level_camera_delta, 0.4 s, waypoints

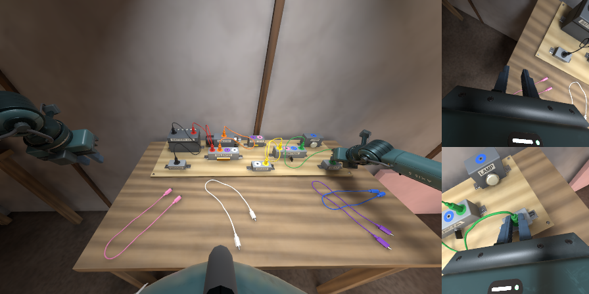R 507 440 478, 18 74 65, 96 0 -27, 13. L -382 301 322, -11 90 41, 97 -1 26, 26. Base. Head 0 38. Camera 511, 0 62 79, 100 0 0

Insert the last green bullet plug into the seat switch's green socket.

R498514498501500500487 L500501501 B500500500 E503499
